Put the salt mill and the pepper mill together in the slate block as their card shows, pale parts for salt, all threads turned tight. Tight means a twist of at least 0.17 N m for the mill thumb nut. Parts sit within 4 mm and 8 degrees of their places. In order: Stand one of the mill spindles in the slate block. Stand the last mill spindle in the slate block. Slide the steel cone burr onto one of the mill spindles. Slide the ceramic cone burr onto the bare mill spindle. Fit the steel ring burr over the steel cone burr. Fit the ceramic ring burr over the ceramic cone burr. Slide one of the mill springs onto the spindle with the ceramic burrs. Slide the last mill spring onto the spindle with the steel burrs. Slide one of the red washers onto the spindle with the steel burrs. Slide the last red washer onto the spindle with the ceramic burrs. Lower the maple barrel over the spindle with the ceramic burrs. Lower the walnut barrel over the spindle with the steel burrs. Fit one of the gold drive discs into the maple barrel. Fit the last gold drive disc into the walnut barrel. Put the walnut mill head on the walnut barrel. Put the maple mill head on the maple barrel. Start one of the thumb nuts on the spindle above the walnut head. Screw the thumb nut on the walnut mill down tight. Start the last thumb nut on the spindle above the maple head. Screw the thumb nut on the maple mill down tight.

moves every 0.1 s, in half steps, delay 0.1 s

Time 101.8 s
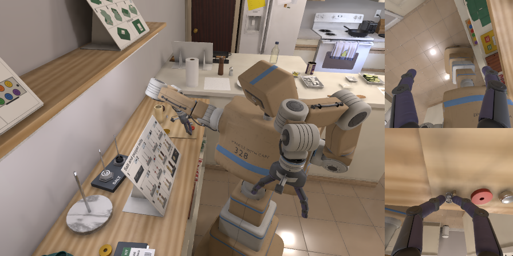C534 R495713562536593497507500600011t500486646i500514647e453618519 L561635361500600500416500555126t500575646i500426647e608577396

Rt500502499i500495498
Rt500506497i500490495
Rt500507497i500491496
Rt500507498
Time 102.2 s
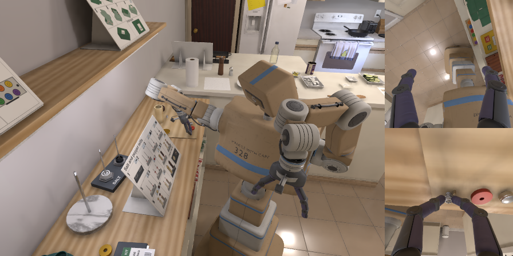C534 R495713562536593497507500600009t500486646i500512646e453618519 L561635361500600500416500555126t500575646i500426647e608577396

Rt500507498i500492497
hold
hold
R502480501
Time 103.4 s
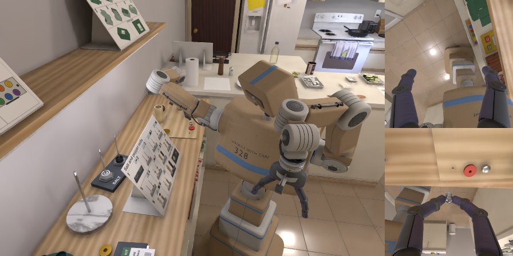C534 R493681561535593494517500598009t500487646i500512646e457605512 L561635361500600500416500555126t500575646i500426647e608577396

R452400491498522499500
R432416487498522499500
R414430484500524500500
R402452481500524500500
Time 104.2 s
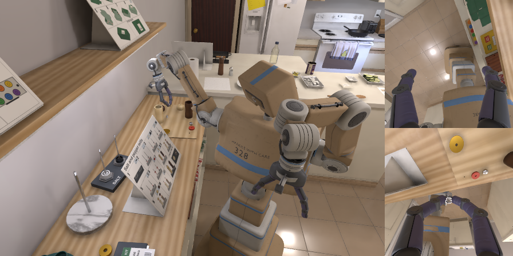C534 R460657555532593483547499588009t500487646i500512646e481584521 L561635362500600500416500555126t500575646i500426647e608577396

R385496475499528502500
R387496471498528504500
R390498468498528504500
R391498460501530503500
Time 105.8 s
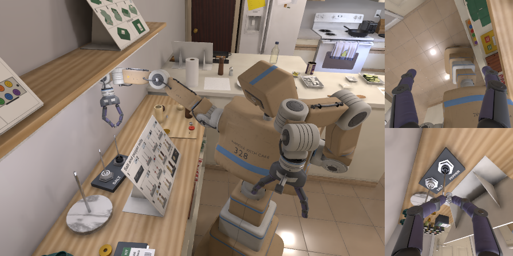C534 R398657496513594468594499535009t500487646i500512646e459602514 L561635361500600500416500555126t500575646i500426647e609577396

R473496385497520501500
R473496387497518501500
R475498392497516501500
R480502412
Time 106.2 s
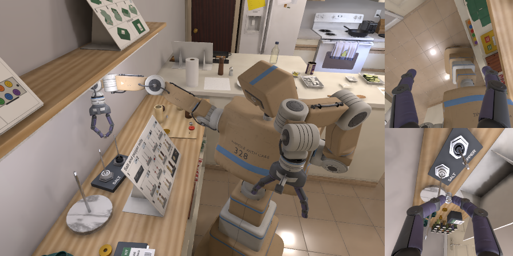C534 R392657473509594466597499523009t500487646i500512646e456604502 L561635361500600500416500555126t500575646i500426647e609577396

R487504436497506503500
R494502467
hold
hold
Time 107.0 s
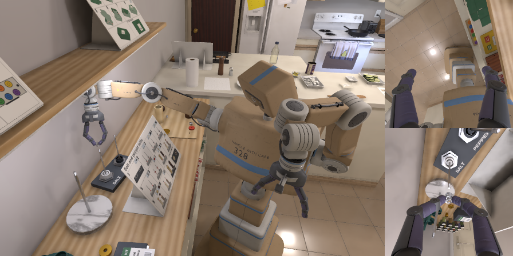C534 R389658461507593465598500520009t500487646i500512646e452610494 L561635361500600500416500555126t500575646i500426647e609577396

R506522500
R506532502
R506540502
R506556502
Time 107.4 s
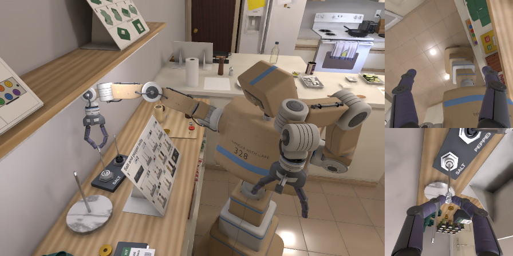C534 R389664461507593465598500520009t500487646i500512646e452609495 L561635361500600500416500555126t500575646i500426647e609577396

R506572500
R506582502
R504586502
R504588502
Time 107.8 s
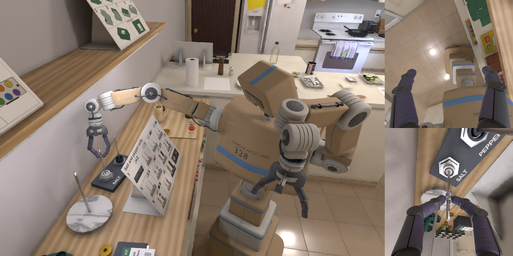C534 R389680462507593465598500520009t500487646i500512646e451612496 L561635361500600500416500555126t500575646i500426647e609577396

R504584502
R506572502
R504558502
R504542500
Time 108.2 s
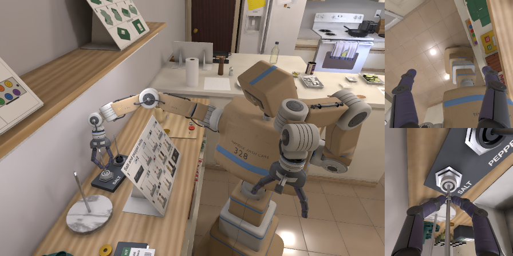C534 R389696462507593465598500520009t500487646i500512646e449619497 L561635361500600500416500555126t500575646i500426647e609577396

R504526502
R506510502
R506500502
hold
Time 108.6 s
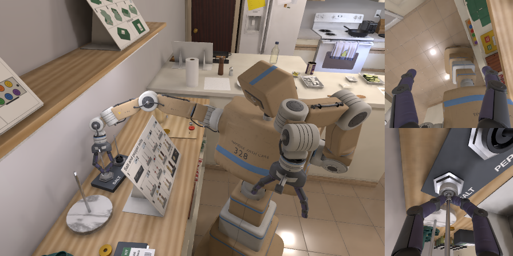C534 R389702462507593465598500520009t500487646i500512646e448622497 L561635361500600500416500555126t500575646i500426647e609577396

hold
hold
hold
R506496500
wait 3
R504496500500502500500t500504499i500496499
Rt500499500i500499500
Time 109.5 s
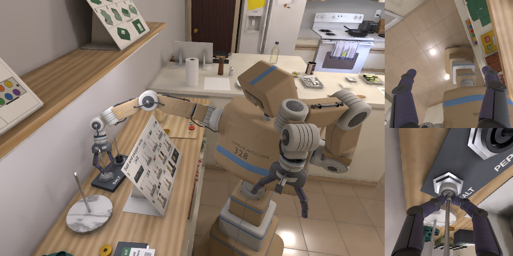C534 R389702462507593465598500520009t500487646i500512646e448622497 L561635361500600500416500555126t500575646i500426647e609577396

Rt500498500i500502500
R506494502t500496500i500504500
R506484502500498500500t500493500i500507500
R504468500
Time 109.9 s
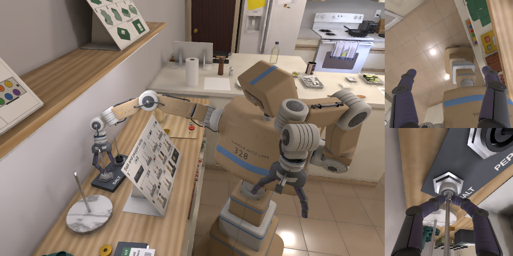C534 R389702461507593465598500519013t500484646i500514647e448622497 L561635361500600500416500555126t500575646i500426647e609577396

R504442500t500497500
R506420500
R506396500
R506386500
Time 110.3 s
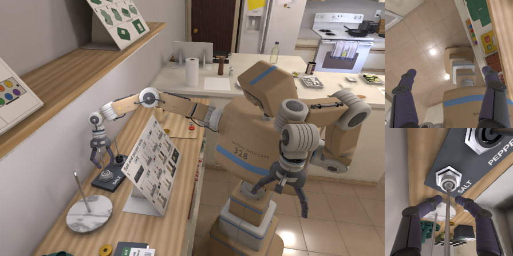C534 R389692461507593464598500520024t500479646i500520647e449616497 L561635361500600500416500555126t500575646i500426647e609577396

R504378500
R504384500
R506406500
R506436500
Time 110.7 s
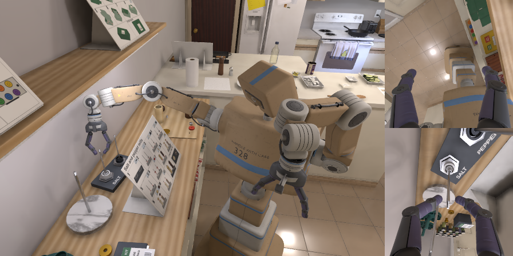C534 R389669461506593464598501519024t500479646i500520647e452609496 L561635361500600500416500555126t500575646i500426647e609577396

R506464500
hold
hold
hold
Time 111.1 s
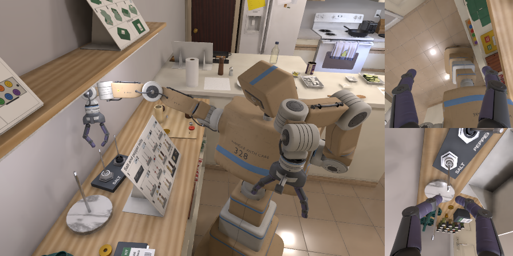C534 R389661461507593465598500519024t500479646i500520647e453609495 L561635361500600500416500555126t500575646i500426647e609577396

hold
R506496500
R506486500e497496497 L504488502e508484506
R506470502e497480497 L504472502e521462513
R506456502e496468498 L506458502e521448513
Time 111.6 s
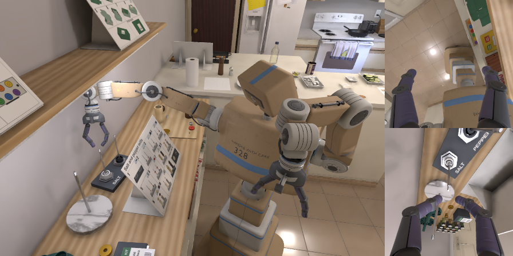C534 R389659461507593465598500520024t500479646i500520647e453608495 L561634361501600500416500555126t500575646i500426647e609576397

R506458500e496470498 L506460500e509456504
R506470500e497480497 L504470500e498472499
Re497496497 Le494490498
L502496501
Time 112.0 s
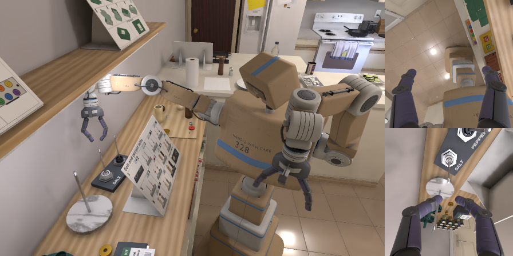C534 R389652461507593465598500520024t500479646i500520647e453601495 L561627361501600500416500555126t500575646i500426647e613567399

hold
hold
hold
B499500498
B492498486
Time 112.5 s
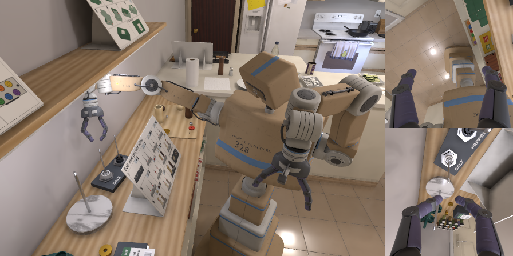C534 R389652461507593465598500520024t500479646i500520647e453601495 L561627361500600500416500555126t500575646i500426647e613566399

B481496468
B472494452
B469494447
B471494450
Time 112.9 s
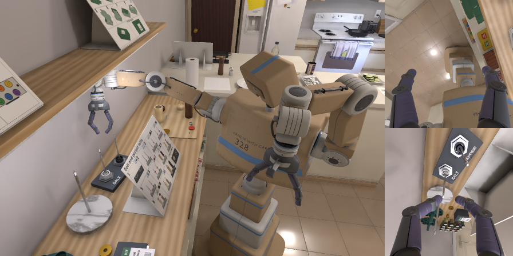C534 R392652482504593464599500512024t500479646i500520647e458601511 L556627369500600500421500561126t500575646i500426647e611566403

B480496466
B490498483
hold
hold
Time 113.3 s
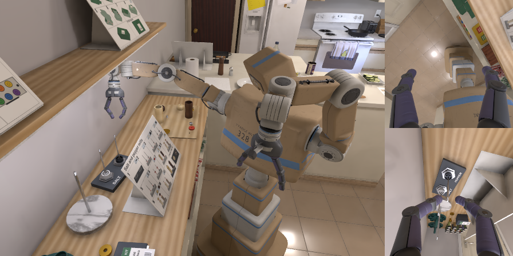C534 R399652510501593464600500502024t500479646i500520647e467601530 L550627381500600500427500569126t500575646i500426647e607567407

hold
hold
hold
R506496499
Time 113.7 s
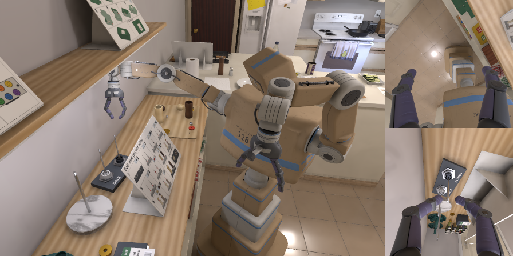C534 R399652510501593464600500502024t500479646i500520647e467601531 L550627380500600500428500569126t500575646i500426647e607566408

hold
hold
hold
R516502520500502500500
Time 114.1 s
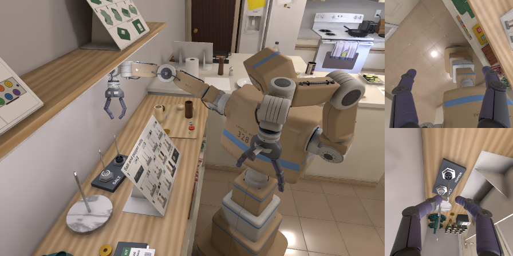C534 R398652509501593464600500502024t500479646i500520647e467601531 L550627380500600500427500569126t500575646i500426647e607566408

R526508540498504500500
R539514568498510502500
R548518584498514502500
R555522596498516500500
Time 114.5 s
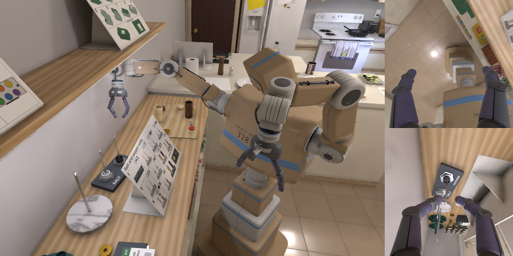C534 R402655517499593463600500498024t500479646i500520647e471596537 L550627380500600500428500569126t500575646i500426647e608566408

R555522598496518499500
R556524602496520499500
R556524602496522501500
R555524599496522501500
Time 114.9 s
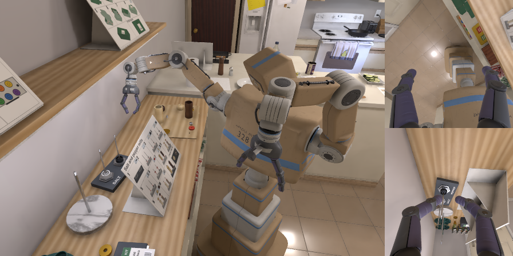C534 R412660537494591460599500485024t500479646i500520647e482590551 L550627380500600500427500569126t500575646i500426647e607566408

R555524599496524499500
R556524602496526499500
R554524601496526501500
R555524599496526501500
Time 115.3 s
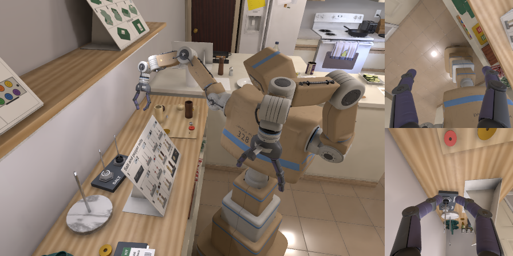C534 R423666557486590458595500469024t500479646i500520647e493589564 L550627380500600500427500569126t500575646i500426647e607567408

R555524598496526501500
R555524598498526502500
R555524599497526503500
R554524601497524503500
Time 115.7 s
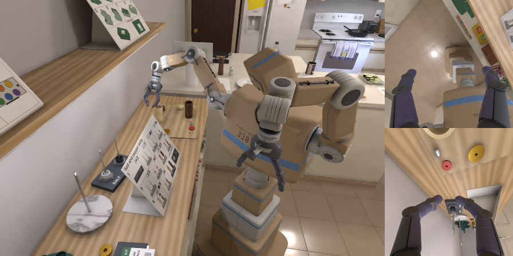C534 R433671577477588458588500452024t500479646i500520647e503593573 L550627380500600500427500569126t500575646i500426647e607567408

R553526599495524503500
R553530597498524502500
R553534597498522502500
R550542590497520503500
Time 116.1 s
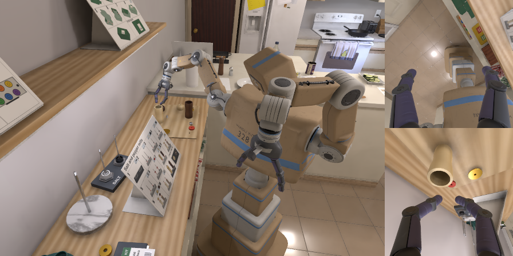C534 R443677598468586460578500437024t500479646i500520647e511600582 L550627380500600500427500569126t500575646i500426647e607567408

R546556583497518503500
R536574563500516502500
R524586540500514502500
R511576517
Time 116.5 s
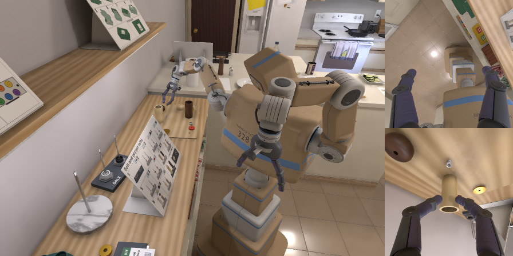C534 R452689615461584462569499428024t500479646i500520647e515613588 L550627380500600500427500569126t500575646i500426647e607567408

R503556505502504500500
R502530500
hold
R502498498
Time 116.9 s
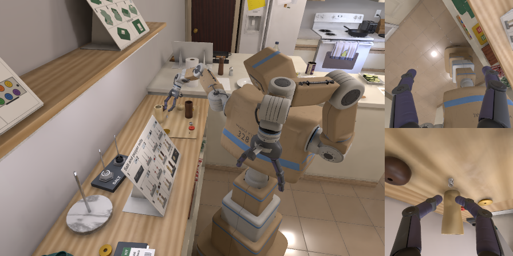C534 R453702617459584463566500425024t500479646i500520647e514622590 L550627380500600500427500569126t500575646i500426647e607567408

hold
R502500498
R503512495
R504526489
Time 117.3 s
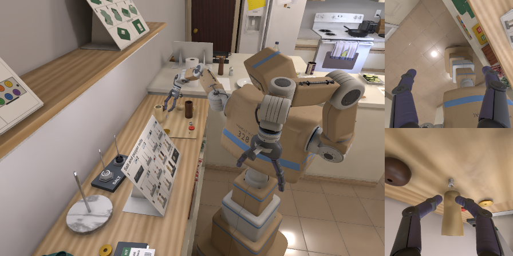C534 R453702617459584464566500425024t500479646i500520647e514622590 L550627380500600500427500569126t500575646i500426647e607567408

R501538486
R498542489
R497536493
R501524496
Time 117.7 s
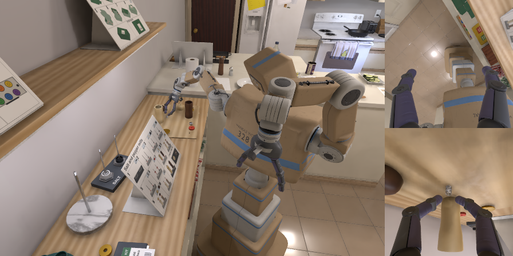C534 R453710615459584464566500425024t500479646i500520647e514626590 L550627380500600500427500569126t500575646i500426647e607567408

hold
R502500498
R502496498500502500500
hold
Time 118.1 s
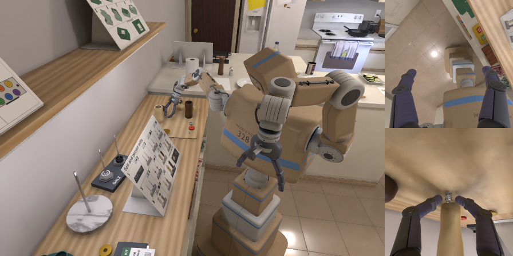C534 R452713615459584464566500425024t500479646i500520647e513629590 L550627380500600500427500569126t500575646i500426647e607567408

hold
Rt500505500i500495500
hold
R502496500t500505500i500495500
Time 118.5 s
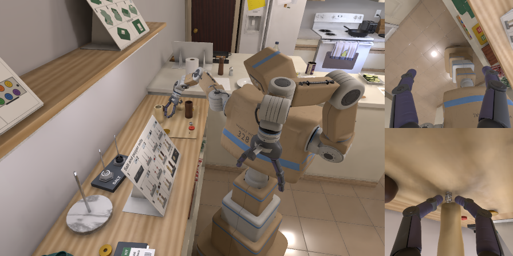C534 R452713615459584464566500425020t500482646i500518647e513628590 L550627380500600500427500569126t500575646i500426647e607567408

Rt500505500i500494500
Rt500505500i500495500
Rt500503500i500497500
Rt500503498i500495497
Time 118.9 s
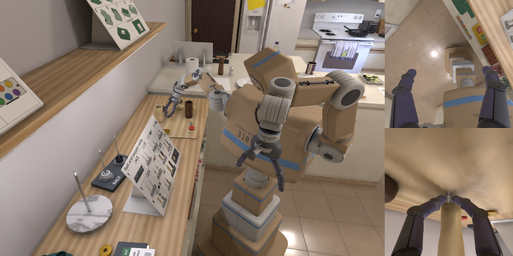C534 R452713615459584464566500425011t500486647i500514647e513629590 L550627380500600500427500569126t500575646i500426647e607567408

Rt500506497i500489495
hold
Rt500507497
hold
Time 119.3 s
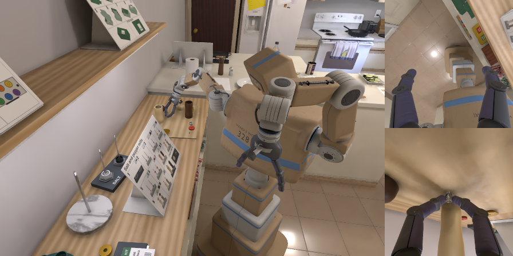C534 R452713615459584464566500425009t500487646i500513646e513629590 L550627380500600500427500569126t500575646i500426647e607567408

hold
R504484499t500506498
R504466499
R502442498500498500500
